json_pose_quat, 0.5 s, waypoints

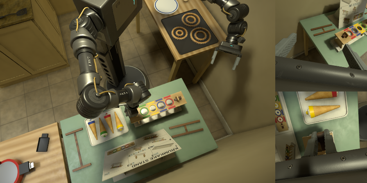R 376 -433 180, -19 -24 -95, -80 59 1, 16. L 730 56 327, 16 -85 -50, -98 -19 0, 110. Base. Camera 587 -596 1149, -22 30 -93, 86 52 -3
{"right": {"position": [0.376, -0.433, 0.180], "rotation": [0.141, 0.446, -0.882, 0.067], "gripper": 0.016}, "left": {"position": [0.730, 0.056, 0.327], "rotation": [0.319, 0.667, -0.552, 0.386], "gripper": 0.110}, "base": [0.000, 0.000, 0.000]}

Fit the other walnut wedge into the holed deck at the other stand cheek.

{"right": {"position": [0.393, -0.435, 0.153], "rotation": [0.140, 0.423, -0.893, 0.066], "gripper": 0.001}, "left": {"position": [0.730, 0.056, 0.326], "rotation": [0.317, 0.668, -0.553, 0.383]}}
